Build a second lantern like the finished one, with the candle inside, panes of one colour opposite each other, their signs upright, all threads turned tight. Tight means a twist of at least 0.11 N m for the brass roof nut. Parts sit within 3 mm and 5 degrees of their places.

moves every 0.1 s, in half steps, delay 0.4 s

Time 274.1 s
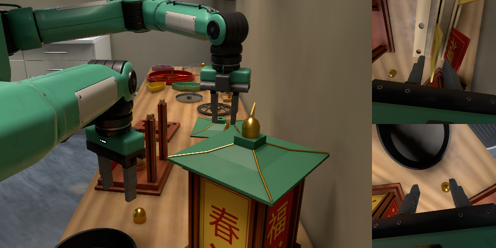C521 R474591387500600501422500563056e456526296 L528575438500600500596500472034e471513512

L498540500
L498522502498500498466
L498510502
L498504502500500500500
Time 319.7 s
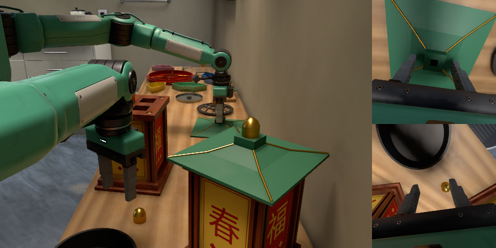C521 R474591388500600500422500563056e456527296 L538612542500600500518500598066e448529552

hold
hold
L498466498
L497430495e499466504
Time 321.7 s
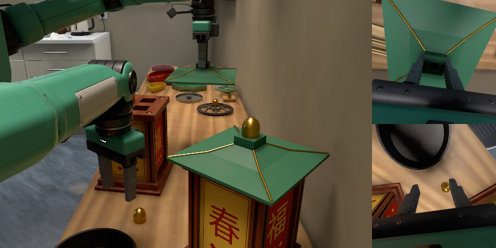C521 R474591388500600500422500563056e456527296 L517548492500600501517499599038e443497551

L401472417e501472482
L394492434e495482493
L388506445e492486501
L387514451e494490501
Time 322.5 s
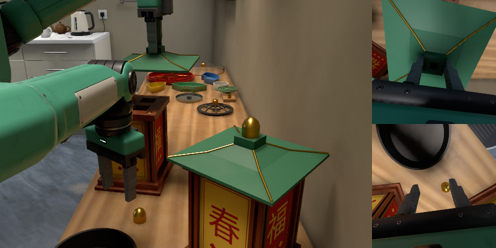C521 R474591388500600500422500563056e456527296 L481536458501600501517499599038e444484543

L496518499
hold
hold
hold
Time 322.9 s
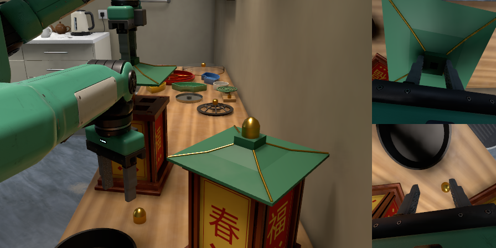C521 R474591387500600500422500563056e456527296 L471542454500600501517499599038e444485543

hold
hold
L498498502
hold
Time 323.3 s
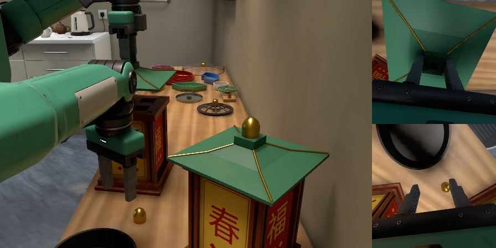C521 R474591387500600500422500563056e456527296 L471543454500600500517500599038e445486543

hold
hold
L498498500
L498504500
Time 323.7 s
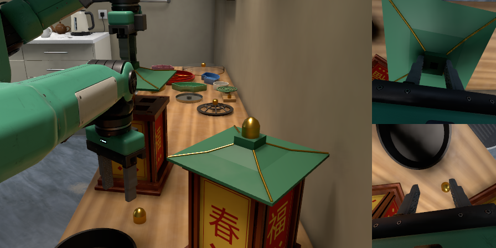C521 R474591387500600500422500563056e456527296 L471543454500600500517500599038e445486543

L498508502
L498510502
L498508500
L498508500
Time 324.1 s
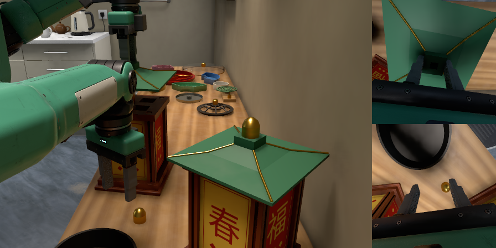C521 R474591387500600500422500563056e456527296 L471544454500600500517500599038e445486543

L498508500
L498508500
L498508500
L496508499
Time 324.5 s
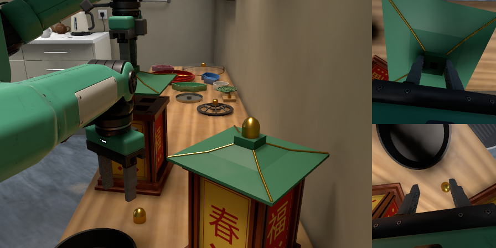C521 R474591388500600500422500563056e456527296 L471546454500600500517500598038e445487543

L496508499
L498510500
L498510500
L498508502
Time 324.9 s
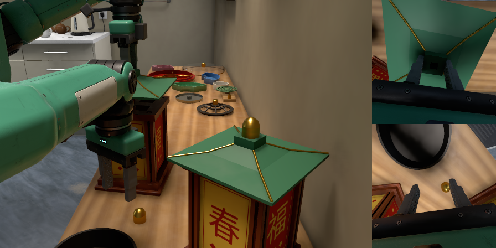C521 R474591387500600500422500563056e456527296 L471549454500600500517500598038e446488543

L498508502
L498510500
L496510499
L498508500
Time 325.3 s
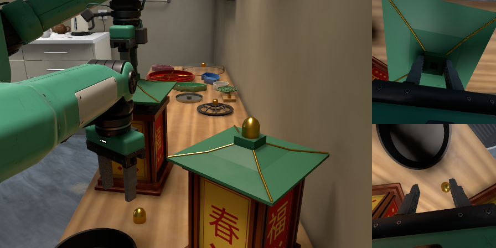C521 R474591387500600500422500563056e456527296 L471551454500600500517500598038e446490544

L498508500
L498508500
L498508500e502500498
L498508500
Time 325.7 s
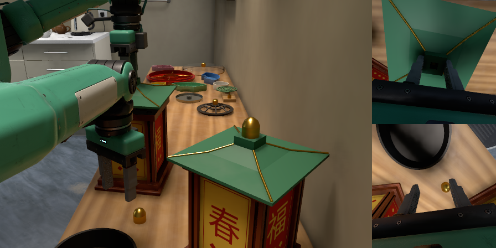C521 R474591387500600500422500563056e456527296 L471554454500600500517500598038e447491544

L498508500
L496510499
L498510500
L498508502
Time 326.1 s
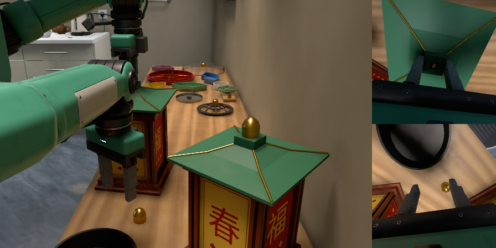C521 R474591387500600500422500563056e456527296 L471556454500600500517500598038e447491543

L498506502
L496504499
hold
hold
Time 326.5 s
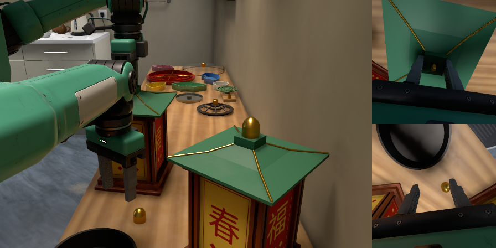C521 R474591387500600500422500563056e456527296 L471559454500600500517500598038e448492544

L498498500
hold
hold
hold
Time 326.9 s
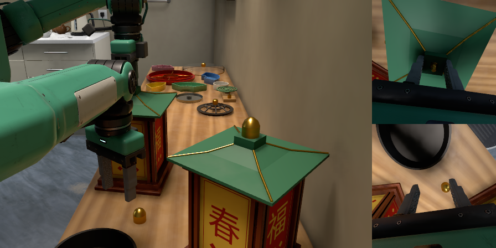C521 R474591387500600500422500563056e456527296 L471559454500600500517500598038e448492543

hold
L498496500
hold
hold
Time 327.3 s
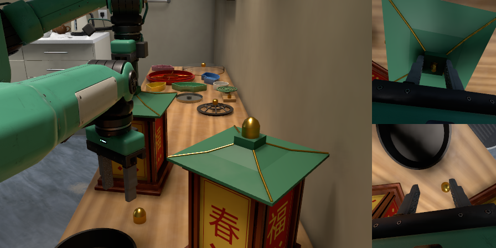C521 R474591387500600500422500563056e456527296 L471559454500600500517500598038e448492543

hold
L498498500500500500522
hold
hold
